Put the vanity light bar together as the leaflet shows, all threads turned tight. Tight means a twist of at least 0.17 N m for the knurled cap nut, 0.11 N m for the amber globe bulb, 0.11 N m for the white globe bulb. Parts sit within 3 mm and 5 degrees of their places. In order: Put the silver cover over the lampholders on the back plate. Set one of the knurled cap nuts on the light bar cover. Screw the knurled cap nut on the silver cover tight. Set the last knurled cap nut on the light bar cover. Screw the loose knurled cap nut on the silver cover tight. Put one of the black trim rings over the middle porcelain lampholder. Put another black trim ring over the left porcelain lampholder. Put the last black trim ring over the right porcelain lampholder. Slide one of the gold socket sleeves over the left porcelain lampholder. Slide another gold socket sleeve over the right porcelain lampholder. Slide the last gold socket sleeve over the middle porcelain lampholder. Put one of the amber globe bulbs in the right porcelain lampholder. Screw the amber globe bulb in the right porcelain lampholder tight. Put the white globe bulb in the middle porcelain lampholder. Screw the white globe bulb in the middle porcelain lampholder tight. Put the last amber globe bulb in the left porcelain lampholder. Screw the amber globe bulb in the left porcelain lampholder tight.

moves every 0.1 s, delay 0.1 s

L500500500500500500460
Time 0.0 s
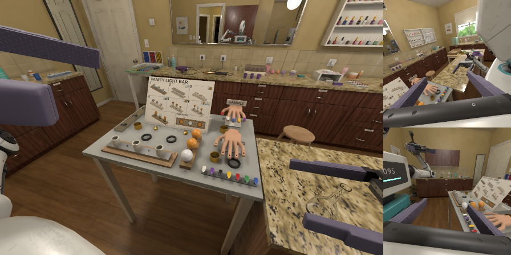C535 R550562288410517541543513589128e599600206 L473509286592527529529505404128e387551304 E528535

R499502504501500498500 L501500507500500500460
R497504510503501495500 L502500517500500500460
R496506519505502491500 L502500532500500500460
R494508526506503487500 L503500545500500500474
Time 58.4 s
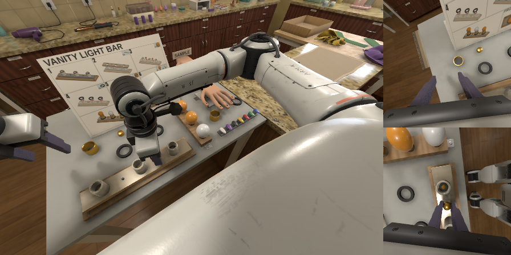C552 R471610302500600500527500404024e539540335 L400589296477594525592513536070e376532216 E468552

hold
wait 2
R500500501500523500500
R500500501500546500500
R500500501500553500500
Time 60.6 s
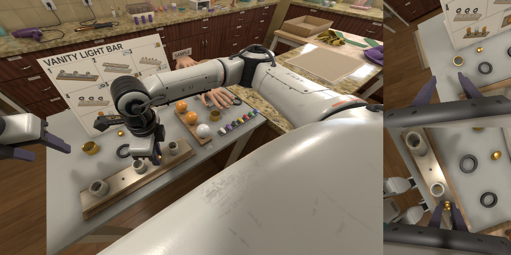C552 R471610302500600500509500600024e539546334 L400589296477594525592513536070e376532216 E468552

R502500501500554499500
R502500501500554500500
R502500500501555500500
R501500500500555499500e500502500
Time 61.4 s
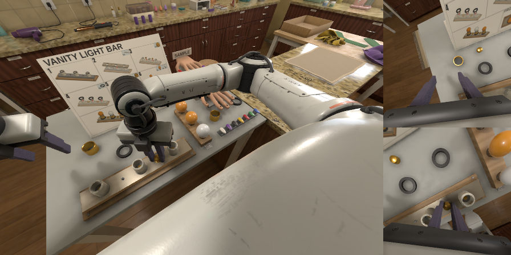C552 R471610302500600500599500484024e539550333 L400589296477594525592513536070e376532216 E468552

R500500500500551500512
R500500500500535500500
R500500500500513500500
R500500500500483500500
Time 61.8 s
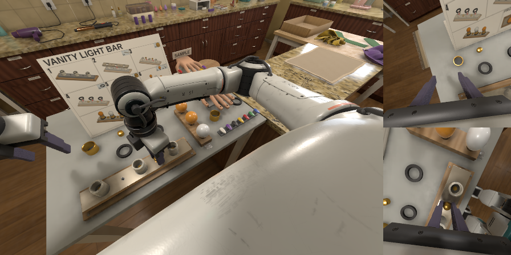C552 R471610302500600500572500431025e539552333 L400589296477594525592513536070e376532216 E468552

R500500500500458500500
R500500500500448500500
R500500500500446500500
R500499500500446500500
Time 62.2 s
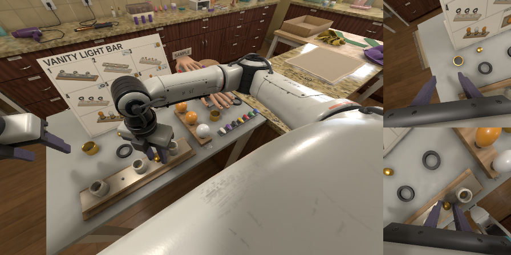C552 R471610302500600500599500483036e539551333 L400589296477594525592513536070e376532216 E468552

R500500500500446500500
R500500500500446500500
R500500500500446500500
R500500500500446500500
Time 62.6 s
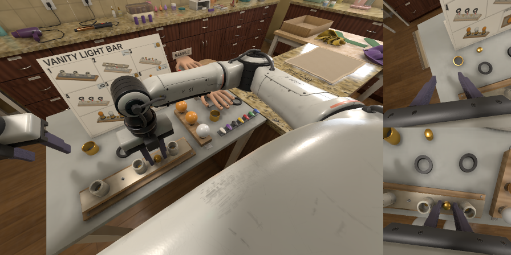C552 R471610302500600500579500561036e539549334 L400589296477594525592513536070e376532216 E468552

R500500500500447500500
R500500500500447500500
R500500500500446500500
R500500500500446500500
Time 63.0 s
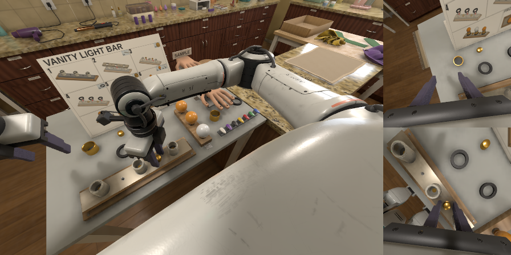C552 R471610302500600500510500599036e539547334 L400589296477594525592513536070e376532216 E468552

R500500500500446500500e500492501
R500500500500446499500
R500499500500446499500
R500500500500446500500
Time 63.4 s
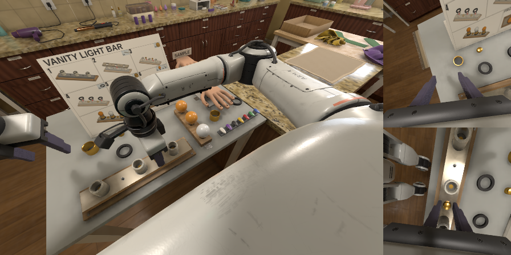C552 R471610302500600500434500575036e539544334 L400589296477594525592513536070e376532216 E468552

R500500500499446500500
R500500500500447500500
R500500500500447500500
R500500500500446500500
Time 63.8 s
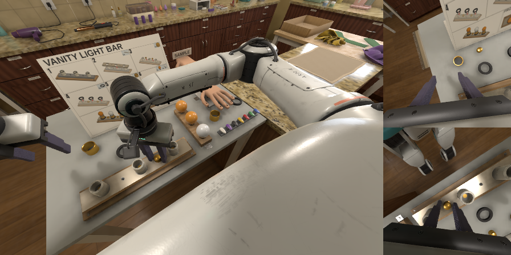C552 R471610302500600500401500513036e539543334 L400589296477594525592513536070e376532216 E468552

R500500500500446500500
R500500500500446499500
R500500500500446499500
R500500500500446500500
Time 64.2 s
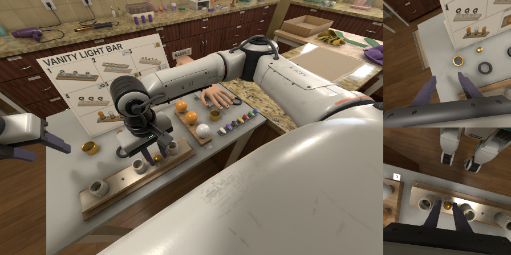C552 R471610302500600500423500437036e539541334 L400589296477594525592513536070e376532216 E468552

R500500500500446500500
R500500500500446500500
R500500500500450500478
R500500500500466500500
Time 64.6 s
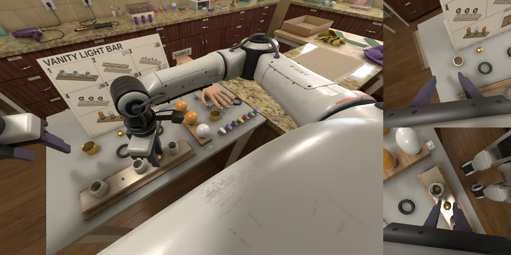C552 R471610302500600500503500400036e539540334 L400589296477594525592513536070e376532216 E468552

R500500500500483500500
hold
R500500501500499500500
hold
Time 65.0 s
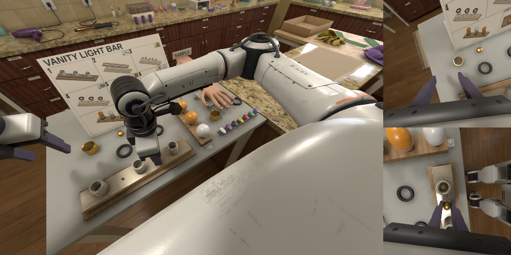C552 R471610302500600500527500404024e539540335 L400589296477594525592513536070e376532216 E468552

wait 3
R500500501500523500500
R500500501500546500500
R500500501500554500500e500499500
R500500501500554500500
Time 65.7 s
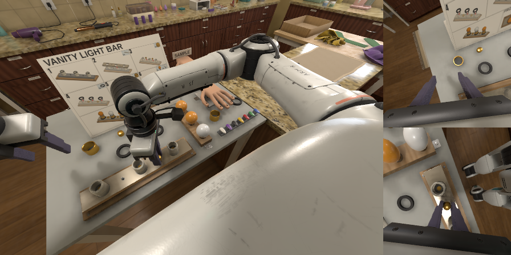C552 R471610302500600500504500400024e539541335 L400589296477594525592513536070e376532216 E468552

R500500501500555500500
R500500501500555500500
R500500501500555500500
R500500502500555500500
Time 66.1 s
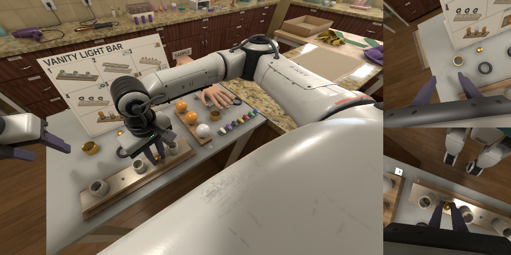C552 R471610302500600500423500436024e539541335 L400589296477594525592513536070e376532216 E468552

R500500502500555500500
R500500502501555500500
R501500502501555500500
R501500502500555500500
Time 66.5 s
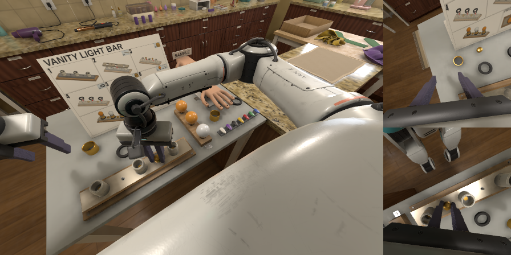C552 R471610302500600500401500512024e539543334 L400589297477594525592513536070e376532216 E468552

R501500502500555500500
R501500502500555500500
R501500502501555499500
R501500501501555499500e499500500
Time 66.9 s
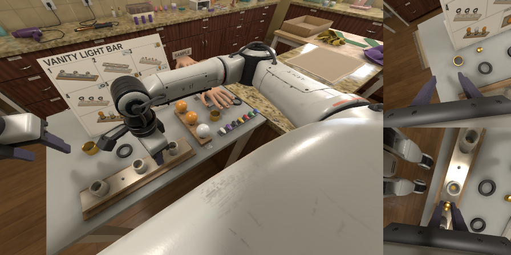C552 R471610302500600500433500575024e539545334 L400589296477594525592513536070e376532216 E468552

R502500501500555500500
R502500501500554500500
R502500501500554500500 L500500500
R502500501500555499500
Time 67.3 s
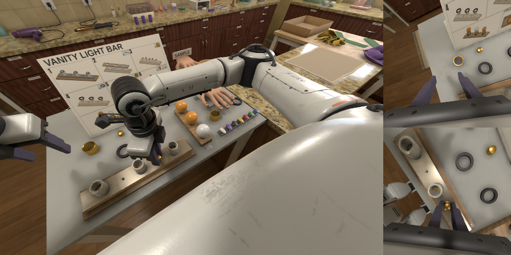C552 R471610302500600500519500598024e539546334 L400589296477594525592513536070e376532216 E468552

R502500501500555499500
R501500500500555500500
R501500500500555500500
R501500500500555500500
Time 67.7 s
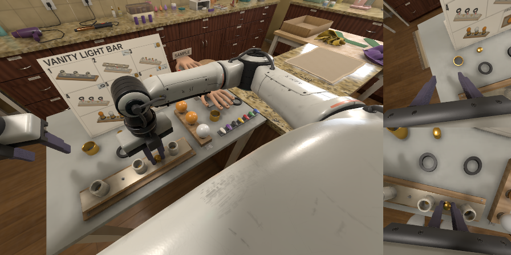C552 R471610302500600500585500553024e539548334 L400589296477594525592513536070e376532216 E468552

R501500500500554500500
R501500500500554500500
R501500500500554500500
R501500500500551500512e499502499
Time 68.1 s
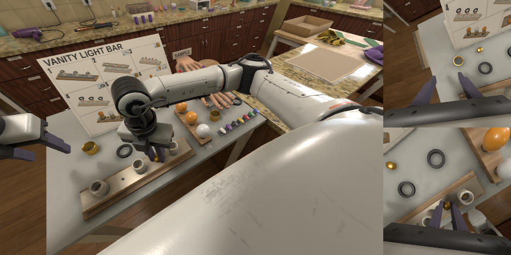C552 R471611302500600500596500473024e539551333 L400589296477594525592513536070e376532216 E468552

R500500500500535500500
hold
R500500500500484500500
R500500500500460499500
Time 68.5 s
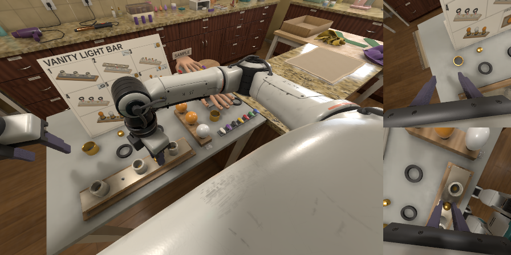C552 R471611302500600500572500430027e539552333 L400589296477594525592513536070e376532216 E468552

R500500500500450499500
R500500500500448500500
R500500500500447500500
R500500500499447500500
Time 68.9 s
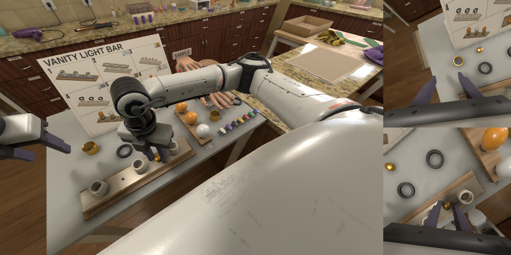C552 R471611302500600500598500481036e539550333 L400589296477594525592513536070e376532216 E468552

R499500500499447500500
R500500500500447500500
R500500500500448500500
R500500500500448500500
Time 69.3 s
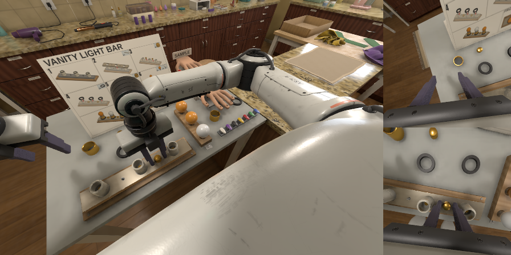C552 R471611302500600500575500566036e539548334 L400589296477594525592513536070e376532216 E468552

R500500500500447500500
R500500500500447500500
R500500500500448500500
R500500500499451500477
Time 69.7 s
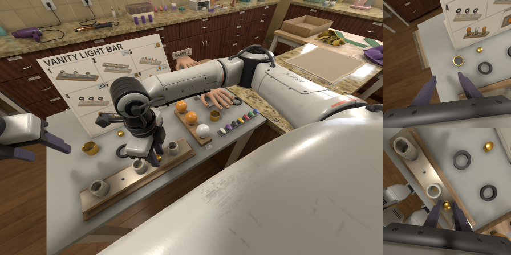C552 R471611302500600501505499600036e539546334 L400589296477594525592513536070e376532216 E468552

R500500500499466500500
R500500500500483500500
hold
hold
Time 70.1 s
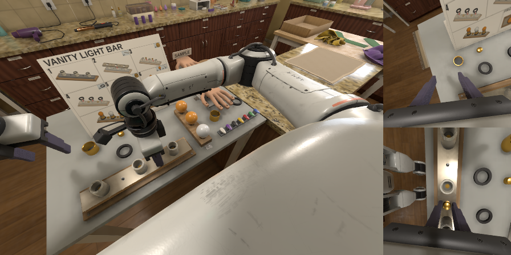C552 R471611302500600500455500589024e539545334 L400589296477594525592513536070e376532216 E468552

hold
hold
R500500500500523500500
R500500500500546500500
R500500500500554500500
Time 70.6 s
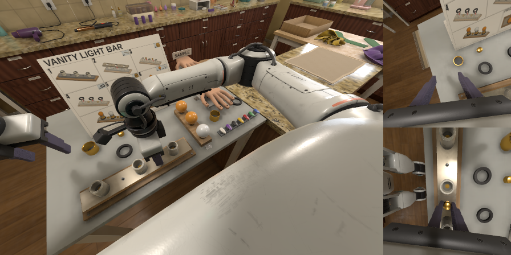C552 R471611302500600500467500594024e539545334 L400589296477594525592513536070e376532216 E468552

R500500501500555500500e500500500
R500500501500555500500
R500500501501555500500
R500500501501556500500
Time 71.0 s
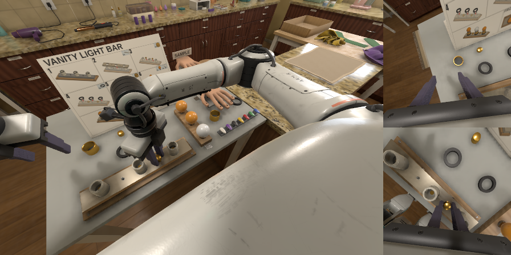C552 R471610302500600500545500589025e539546334 L400589296477594525592513536070e376532216 E468552

R501500501500552500500
R501500501500539500500
R501500501501524500500
R501500500501514499500
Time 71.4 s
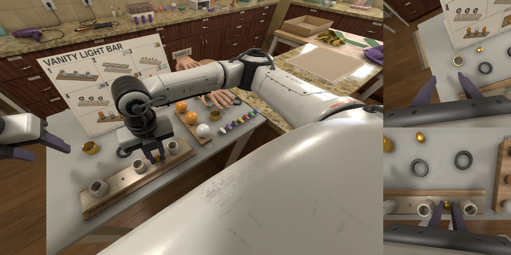C552 R471610302500600500593501536024e539548334 L400589296477594525592513536070e376532216 E468552

R501500500500510499500
R501500500500507500500
R501500500500505500500
hold
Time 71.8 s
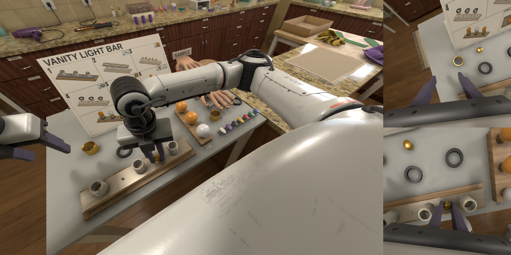C552 R471610302500600500598500521024e539549333 L400589296477594525592513536070e376532216 E468552

hold
R501500501500501500513
hold
hold
hold
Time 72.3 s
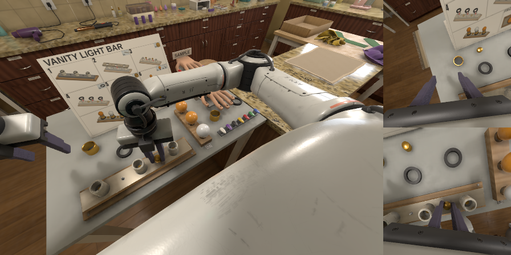C552 R471610302500600500598500519027e539549334 L400589296477594525592513536070e376532216 E468552

hold
hold
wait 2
R500490499 L506503509499499499479
R500478501 L513506519498497496500
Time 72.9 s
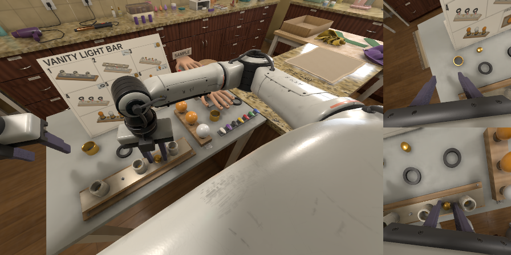C552 R471610302500600500598500518037e539549334 L400589296477594525592513536070e376532216 E468552

R501466507503495501500 L521509531496496494500
R504459515506489501500 L526511539494495493500
R508464529508486501500e515468505 L529513543494494492500
R512474541509485502500e528470505 L529514543494494492500e515505527
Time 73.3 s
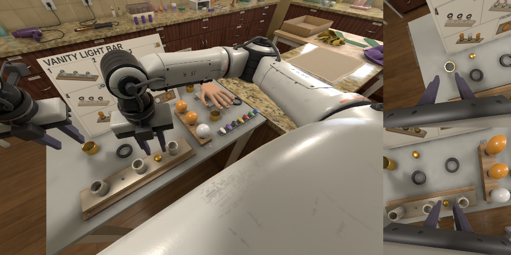C552 R472597305498600505596500526037e540541335 L408592309483597517591509541049e383533232 E468552

R515484547509485502500e534482503 L529516543494494492500e536504547
R516492550509485501500 L528518542492494493500e545508547
R517498552509485500500 L524524534493495493500
R516500551510486500500 L516526525496496495500
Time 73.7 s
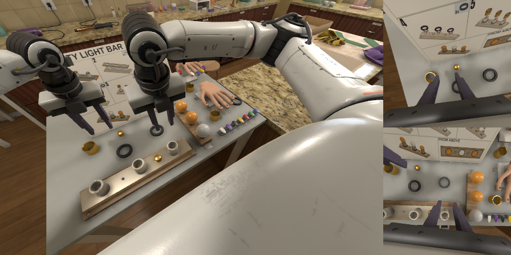C552 R478588325493598518588497548037e553532336 L421599327495600505587502549049e400536253 E468552

R514500544510487499500 L508523513498497497500
R512501537508489499500 L502517505
R508501528506492499500 L499509501
R505501518504495500500
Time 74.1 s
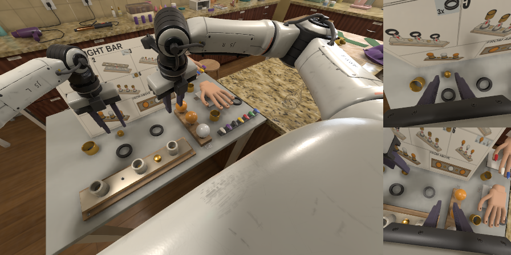C552 R485588345490595529577489563037e566533335 L426609334500600500585500553049e410541261 E468552

R503500508502498500500
R501500502
hold
hold
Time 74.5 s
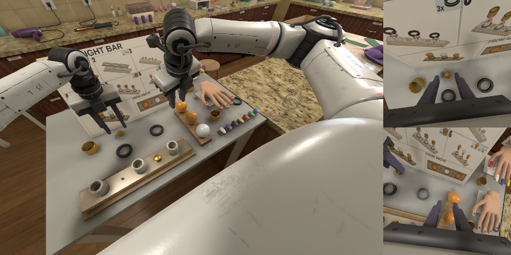C552 R486589350489594532574487566037e568533335 L426609334500600500585500553049e410541261 E468552

L500500500
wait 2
L501507499
L502513499
L502515499
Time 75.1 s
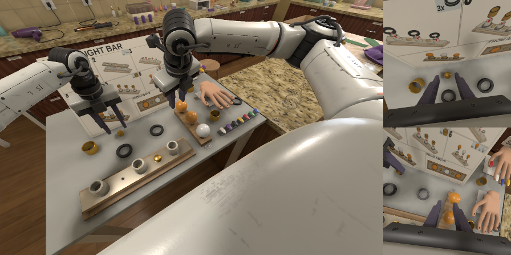C552 R486589350489594532574487566037e568533335 L426611334500600500585500553049e410541260 E468552

L501514500
L501511500
L500508500
L500505500
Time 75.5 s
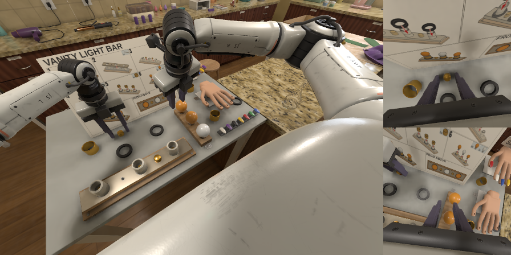C552 R486589350489594532574487566037e568533335 L426616334500600500585500553049e410544260 E468552

hold
hold
L500500500500500500464
hold
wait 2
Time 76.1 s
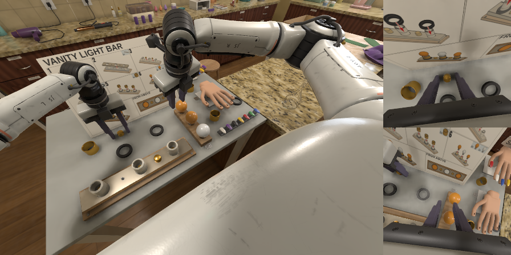C552 R486589350489594532574487566037e568533335 L426618334500600500585500553049e410545260 E468552

hold
hold
hold
hold
L500489499500499500500
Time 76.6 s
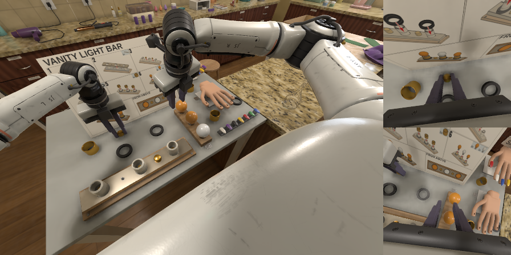C552 R486589350489594532574487566037e568533335 L426618334500600500585500553023e410545260 E468552

L501476497500497500500
L505466489500492500500
L509462477499487500500
L514468464499486499500
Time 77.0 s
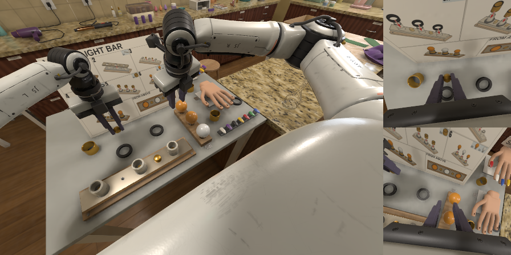C552 R486589349489594532574487566037e568533334 L428607330499600501580500560023e407541259 E468552

L518479455499485499500
L520489451499485499500
L521496449498485499500
L521501448498485500500
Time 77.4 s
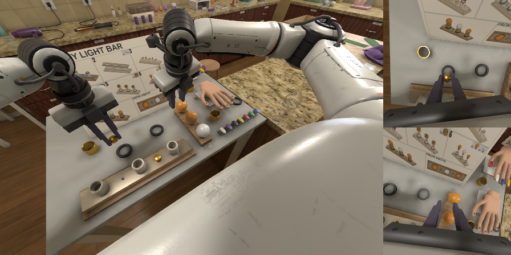C552 R486589350489594532574487566037e568533335 L436598311500600501565499576023e395537249 E468552

L520504449499485500500
L518507455499487499500
L516510463498489499500
L511513476498491499500
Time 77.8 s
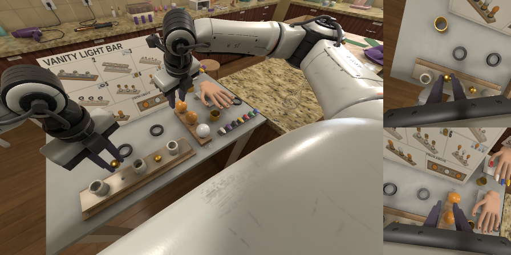C552 R486589350489594532574487566037e568533335 L444600290500600501547499588023e388539241 E468552

L505513487499494500500
L502508495
hold
hold
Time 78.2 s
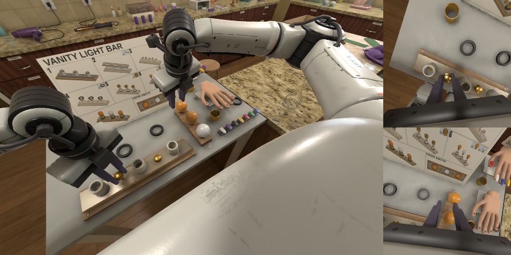C552 R486589350489594532574487566037e568533335 L446604285500600500541501591023e387542239 E468552

hold
hold
L500506500
L501511501501500500500
L500511501
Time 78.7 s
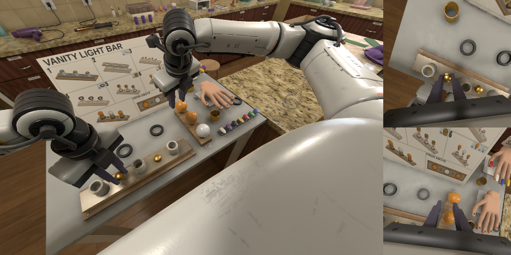C552 R486589350489594532574487566037e568533335 L446606285500600499541501591023e387543239 E468552

L500509500
L500505500
hold
hold
L500501500500508499500
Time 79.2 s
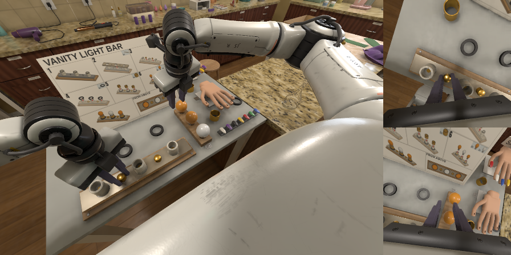C552 R486589350489594532574487566037e568533335 L446609285500600500541500591023e387544239 E468552

L500501500500518499500
L500501500500533500500
L500501500501546500500
L500501500501552500500
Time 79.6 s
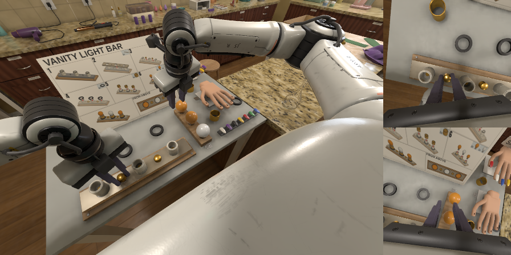C552 R486589350489594532574487566037e568533335 L446609285500600500558500582023e387544238 E468552

L500501500500553500500
L500501500500553500500
L500501500500553500500
L500501500500553500500
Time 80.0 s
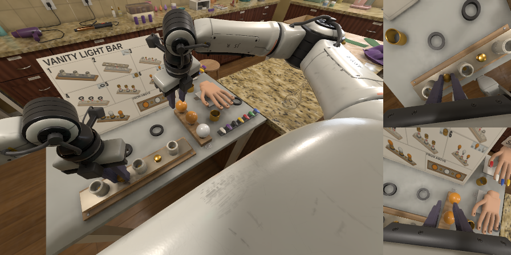C552 R486589350489594532574487566037e568533335 L446609285500600500600500508023e387543238 E468552

L501501500500552500500
L501501500500552500500
L501501500500553500500e499493500
L501501500501553500500
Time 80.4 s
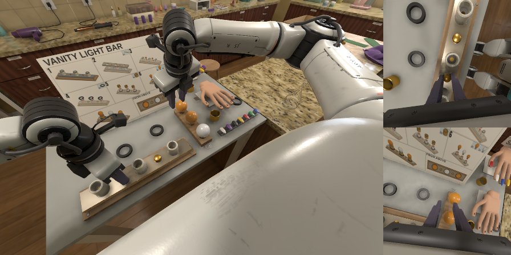C552 R486589350489594532574487566037e568533335 L446609285500600500575500434023e387542238 E468552

L501501500501553500500
L501501500500553500500
L501501500500553500500
L501501500500553500500
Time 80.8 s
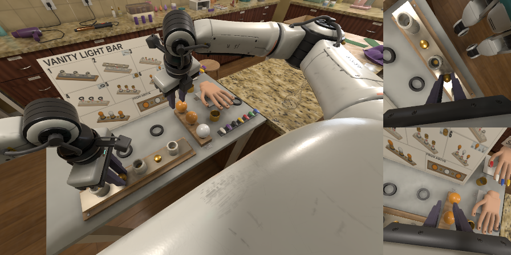C552 R486589350489594532574487566037e568534335 L446609285500600500514500401023e387540239 E468552

L501501500500553500500
L501501500500553500500
L501501500500553500500
L501501500501552500500
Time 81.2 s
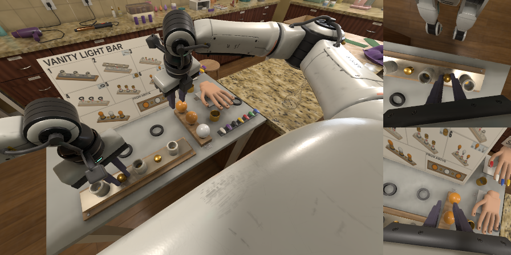C552 R486589350489594532574487566037e568534335 L446610285500600500431500428023e387540239 E468552

L501501500501552500500
L501501500500553500500
L501501500500553500500
L501501500500553500500e499494500
